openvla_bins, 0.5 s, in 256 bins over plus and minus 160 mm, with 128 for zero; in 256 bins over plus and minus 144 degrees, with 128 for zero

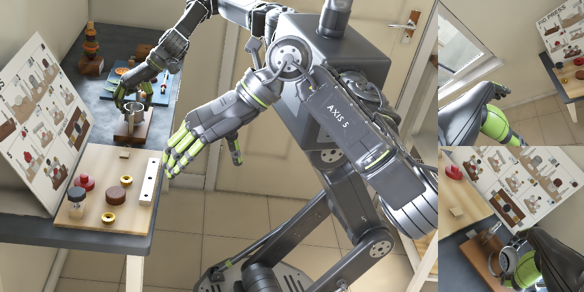R -247 -112 1438, -13 81 57, -95 6 -30, 49, tips 15 14 124, 24 78 125, 6 78 125, -10 43 56, -22 42 51. L -25 26 817, -13 82 56, 96 -5 28, 96, tips 15 12 123, 21 -106 124, 4 -106 125, -13 -107 122, -28 -104 102. Base. Camera 806, 13 -82 -56

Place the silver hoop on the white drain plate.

127 133 130 128 128 128 92 128 128 128 128 128 128 128 128 128 128 128 128 128 128 128 128 128 128 128 128 128 255 128 128 128 128 128 128 128 128 128 128 128 128 128 128 128 128 128 128
